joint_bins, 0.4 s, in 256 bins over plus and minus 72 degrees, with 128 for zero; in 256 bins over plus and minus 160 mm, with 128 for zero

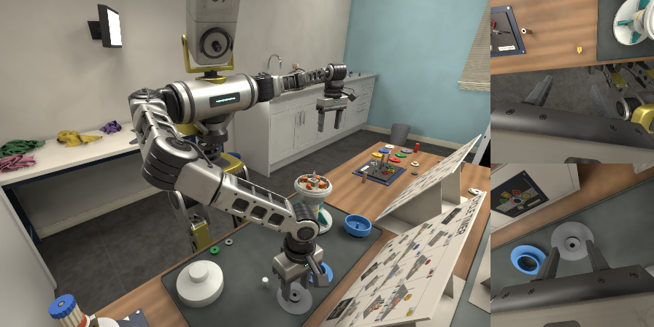R joints 83 18 -117 70 -85 60 -118, 507 -114 39, 0 0 -100, -17 -98 0, 50. L joints 99 105 -85 132 -83 102 9, 251 402 276, 1 0 -100, -32 -95 -1, 70. Torso joints 457. Base. Camera 728 -448 578, -69 58 -44, 66 75 -3

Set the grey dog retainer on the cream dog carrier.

124 126 128 124 127 126 127 115 128 128 128 128 128 128 128 161 128 128 128 128
